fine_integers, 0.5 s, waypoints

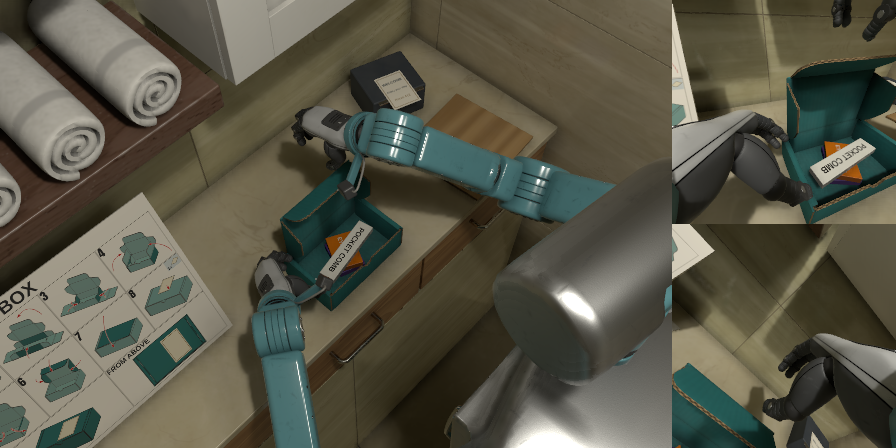R 588 -99 1093, 29 -5 -96, 96 2 29, 46, tips 15 16 124, 21 78 125, 4 77 125. L 513 28 929, 1 -63 -78, -100 -4 3, 70, tips 18 -4 124, 24 -89 125, 4 -90 125. Base. Camera 30 366 2010, 40 -35 -84, -71 -71 -4
58808,-9882,109317,20292,20538,2515,4595,1499,1646,12440,2090,7767,12527,436,7714,12475,51289,2825,92904,18717,-17776,6344,7027,1804,-411,12425,2360,-8876,12529,376,-8999,12526,0,0,0

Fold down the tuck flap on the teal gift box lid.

55732,-10015,106341,20299,20556,2491,4597,1511,1688,12393,2087,7772,12463,440,7720,12470,51028,2749,91491,18840,-17732,5953,6995,1497,-518,12433,2060,-8978,12534,378,-9021,12528,3,3,1
